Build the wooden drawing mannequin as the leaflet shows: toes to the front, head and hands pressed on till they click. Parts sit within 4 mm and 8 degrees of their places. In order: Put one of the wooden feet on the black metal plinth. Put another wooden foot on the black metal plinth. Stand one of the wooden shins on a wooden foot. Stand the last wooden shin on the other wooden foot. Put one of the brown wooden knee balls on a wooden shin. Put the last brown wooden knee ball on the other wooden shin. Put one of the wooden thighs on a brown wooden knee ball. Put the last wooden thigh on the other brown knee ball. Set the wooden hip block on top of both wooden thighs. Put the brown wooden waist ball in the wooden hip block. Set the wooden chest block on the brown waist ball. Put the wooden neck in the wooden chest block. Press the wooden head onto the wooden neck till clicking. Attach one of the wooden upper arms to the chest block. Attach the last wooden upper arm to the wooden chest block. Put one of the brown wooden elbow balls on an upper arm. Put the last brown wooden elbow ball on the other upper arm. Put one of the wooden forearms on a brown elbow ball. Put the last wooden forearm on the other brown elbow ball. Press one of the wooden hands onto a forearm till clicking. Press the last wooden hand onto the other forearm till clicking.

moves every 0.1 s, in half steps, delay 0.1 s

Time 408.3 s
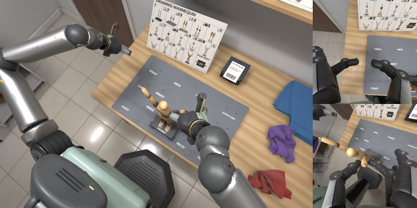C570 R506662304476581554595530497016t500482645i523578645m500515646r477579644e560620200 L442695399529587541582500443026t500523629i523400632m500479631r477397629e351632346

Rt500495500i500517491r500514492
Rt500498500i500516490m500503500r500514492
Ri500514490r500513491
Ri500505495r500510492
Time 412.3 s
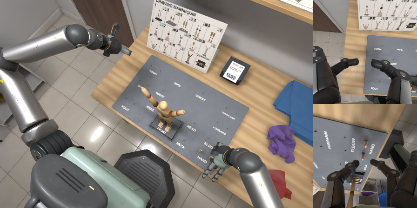C570 R544735271477597512462503408026t500477645i523603629m500521646r477601631e570650189 L442695399529587541582500443026t500523629i523400632m500479631r477397629e351632346

R519540482504528512500e495552462
R514530485503522508500e496538469
R507516493502514506500
R502506496
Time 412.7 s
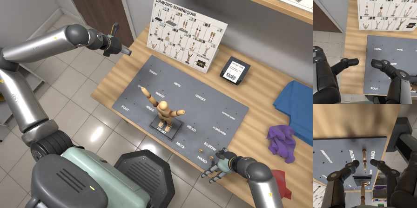C570 R548743268472594519444500417026t500477645i523603629m500521646r477601631e569658182 L442695399529587541582500443026t500523629i523400632m500479631r477397629e351632346

hold
hold
hold
R494506502
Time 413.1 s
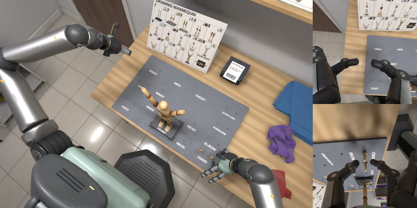C570 R548743268471594519443499418026t500477645i523603629m500521646r477601631e569659181 L442695399528587541582500443026t500523629i523400632m500479631r477397629e351632346

R490516507t500504499i500499501m500495498r500501499
R487526509501500497500t500501500i500500501m500499500
R486530507t500502500m500497500
R487526506t500506499i500496503m500492498r500499500
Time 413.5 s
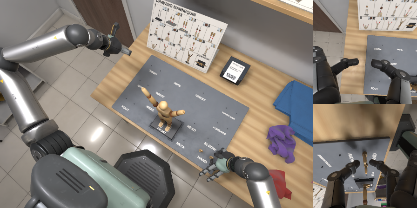C570 R546748270472594519443500418022t500479645i523603629m500519646r477600631e570659185 L442695399528587541582500443026t500523629i523400632m500479631r477397629e351632346

R491520504t500500501i500499500m500500501r500502498
R496512501t500505499i500500499m500494498r500501499
Rt500498501i500504496m500504502
Ri500507494m500503501r500504496
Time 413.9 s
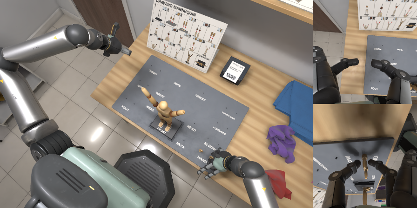C570 R545752270472594519443500418015t500482644i523597634m500514645r477598633e570659186 L442695399528587541582500443026t500523629i523400632m500479631r477397629e351632346

hold
Rt500501500i500505496m500499500
Rt500505500m500495500
hold
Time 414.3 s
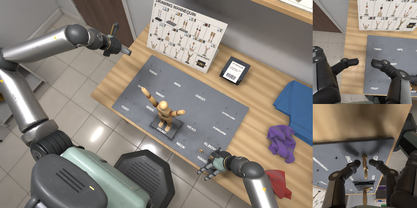C570 R545751270472594519443500418017t500481645i523603629m500516646r477598633e570660186 L442695399529587541582500443026t500523629i523400632m500479631r477397629e351632346

Rt500505500m500495500
Rt500505500m500495500
Rt500505500m500495500
Rt500503500m500498500
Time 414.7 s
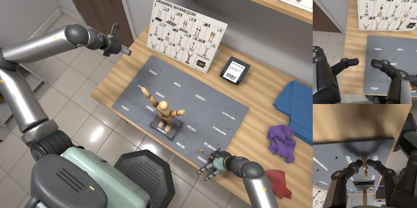C570 R545751270472594519443500418008t500486645i523603629m500512647r477598633e570660186 L442695399528587541582500443026t500523629i523400632m500479631r477397629e351632346

Rt500504498i500499501m500493497r500504497
Rt500508496i500496504m500486493r500501500
Rt500512494i500494505m500481490r500497503
Ri500493506r500493506
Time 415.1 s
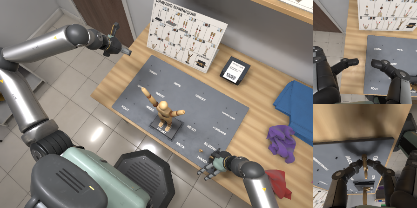C570 R545751270472594519443500418005t500487645i523600632m500510646r477599632e570660186 L442695399528587541582500443026t500523629i523400632m500479631r477397629e351632346

Rt500512495i500494505m500481491r500492506
Ri500494505r500493505
Ri500493505
R497496499
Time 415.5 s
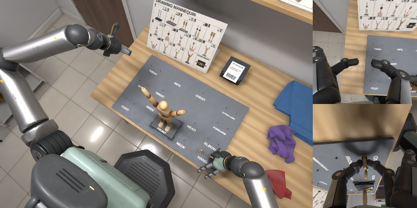C570 R545751270472594519443500418005t500488644i523592638m500510646r477588641e570660186 L442695399528587541582500443026t500523629i523400632m500479631r477397629e351632346

R497488499
R500476500i500497502r500502499
R497458502
R491440504501498502500
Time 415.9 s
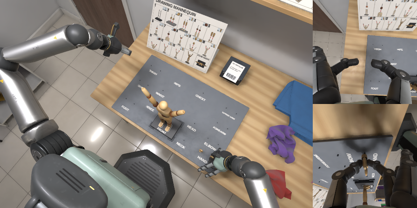C570 R545746271472594519443500418005t500488644i523588640m500510646r477588641e570659185 L442695399528587541582500443026t500523629i523400632m500479631r477397629e351632346

R482422513502498503500
R478412520503500505500
R473404524503500505500e499466513
R472402522502498506500e500460517
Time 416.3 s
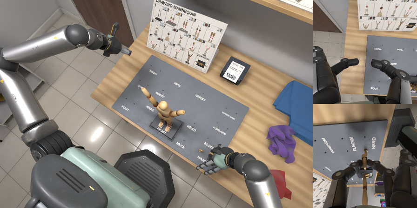C570 R540728275470593522444501417005t500488644i523588641m500510646r477589640e570654185 L442695399528587541582500443026t500523629i523400632m500479631r477397629e351632346

R473402524503498505500e498460518
R473402524503500505500
R473402524503500505500
R473402524502498506500
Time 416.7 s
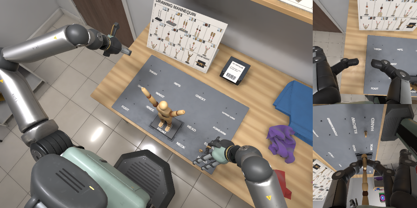C570 R535709279467592523444501417005t500488644i523588641m500510646r477589640e569647188 L442695399528587541582500443026t500523629i523400632m500479631r477397629e351632346

R473404524503498508500
R473402524505500507500e490456521
R473402524503500505500e489452522
R472402522503498505500e484446523
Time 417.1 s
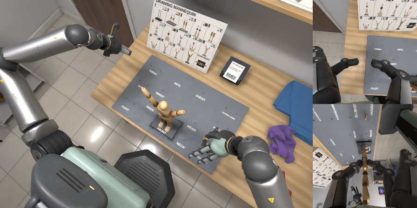C570 R530688285463589525444500417005t500488644i523588641m500510646r477589640e568639192 L442695399528587541582500443026t500523629i523400632m500479631r477397629e351632346

R472402522503498505500e480442521
R473402524505500507500e479446522
R471406525505500507500
R468408524506498508500
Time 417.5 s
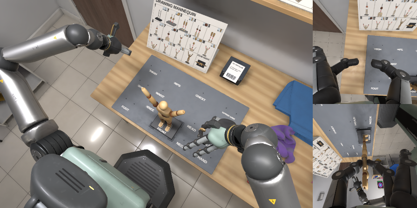C570 R523664291459587528444501417005t500488644i523588641m500510646r477589640e563624198 L442695399528587541582500443026t500523629i523400632m500479631r477397629e351632346

R462412529509498513500
R458420534513498518500
R458438534514498520500
R461460532513500518500
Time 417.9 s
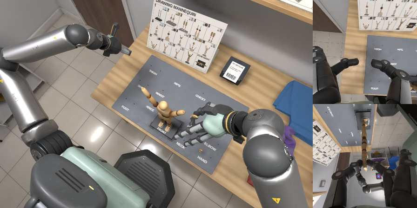C570 R514647299449579533445500416005t500488644i523588641m500510646r477589640e561621203 L442695399529587541582500443026t500523629i523400632m500479631r477397629e351632346

R472488519509500513500
R484506509505500507500
R492508503502500503500
hold
